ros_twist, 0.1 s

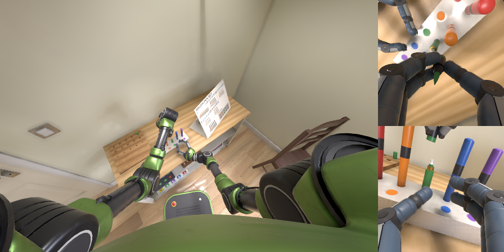R 512 0 73, 83 56 5, 50 -78 38, 22, tips 0 -20 145, 12 19 147, -12 19 147. L 558 72 151, -6 -10 -99, 39 91 -11, 3, tips 0 11 144, 12 -9 146, -12 -9 146. Base. Camera 103 -12 939, 53 -8 -84, -15 -99 0

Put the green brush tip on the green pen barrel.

right_twist: {linear: {x: 0.012, y: 0.066, z: -0.009}, angular: {x: 0.53, y: 0.71, z: -0.25}}
right_gripper: {position: 0.022}
right_thumb: {thumb_x: 0.000, thumb_y: 0.000, thumb_z: 0.000}
right_index: {index_x: 0.000, index_y: 0.000, index_z: 0.000}
right_middle: {middle_x: 0.000, middle_y: 0.000, middle_z: 0.000}
left_twist: {linear: {x: -0.006, y: -0.020, z: -0.061}, angular: {x: 0.00, y: 0.00, z: 0.00}}
left_gripper: {position: 0.000}
left_thumb: {thumb_x: 0.000, thumb_y: 0.000, thumb_z: 0.000}
left_index: {index_x: 0.000, index_y: 0.000, index_z: 0.000}
left_middle: {middle_x: 0.000, middle_y: 0.000, middle_z: 0.000}
cmd_vel: {linear: {x: 0.000, y: 0.000}, angular: {z: 0.00}}
